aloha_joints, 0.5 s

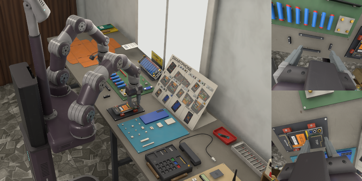R joints -31 45 21 70 0 44 -59, 476 64 45, 0 0 -100, 100 1 0, 51. L joints 25 14 31 93 0 41 -25, 407 349 134, 0 0 -100, 0 -100 0, 94. Torso joints 680. Base. Camera -323 -1472 1354, 38 72 -58, 89 -46 0
[0.430, 0.242, 0.545, 1.631, -0.002, 0.723, -0.429, 1.00, -0.546, 0.794, 0.363, 1.219, -0.001, 0.767, -1.033, 0.54, 0.680, 0.000, 0.000, 0.000]

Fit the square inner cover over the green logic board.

[0.430, 0.242, 0.545, 1.631, -0.002, 0.723, -0.429, 1.00, -0.545, 0.814, 0.374, 1.215, -0.001, 0.739, -1.035, 0.43, 0.680, 0.000, 0.000, 0.000]
